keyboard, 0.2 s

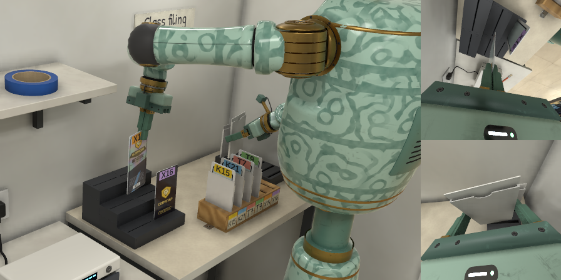R 166 745 1905, -70 54 47, 53 -5 85, 93. L -119 609 1485, -12 97 -20, 87 1 -48, 1. Base. Camera 875, 4 38 93, 99 -10 0

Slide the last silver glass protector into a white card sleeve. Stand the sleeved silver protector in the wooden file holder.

R> a13 r5 s24 i2 q8 l1 x10 L> d29 r18 w27 i2 q8 l1 x1
